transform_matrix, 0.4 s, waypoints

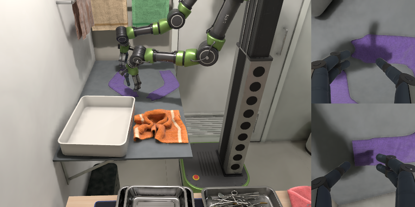R 642 -276 66, 11 2 -99, 24 97 5, 52, tips 0 -35 145, 12 34 147, -12 34 147. L 570 43 67, 3 -3 -100, 63 -78 5, 52, tips 0 35 146, 12 -34 147, -12 -34 147. Base. Camera 465 1296 781, -2 -83 -56, -100 3 -1
right matrix: -0.966 0.235 0.109 0.642 0.239 0.971 0.025 -0.276 -0.100 0.050 -0.994 0.066; gripper: 0.052; thumb: 0.000 -0.035 0.145; index: 0.012 0.034 0.147; middle: -0.012 0.034 0.147
left matrix: 0.776 0.630 0.034 0.570 0.631 -0.775 -0.034 0.043 0.005 0.047 -0.999 0.067; gripper: 0.052; thumb: 0.000 0.035 0.146; index: 0.012 -0.034 0.147; middle: -0.012 -0.034 0.147
base: 0.000 0.000 0.000

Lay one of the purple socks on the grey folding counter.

right matrix: -0.983 0.148 0.109 0.646 0.152 0.988 0.034 -0.277 -0.103 0.050 -0.993 0.015; gripper: 0.053; index: 0.012 0.035 0.147; middle: -0.012 0.035 0.147
left matrix: 0.806 0.592 0.029 0.571 0.592 -0.805 -0.036 0.045 0.002 0.046 -0.999 0.014; gripper: 0.053; index: 0.012 -0.035 0.147; middle: -0.012 -0.035 0.147
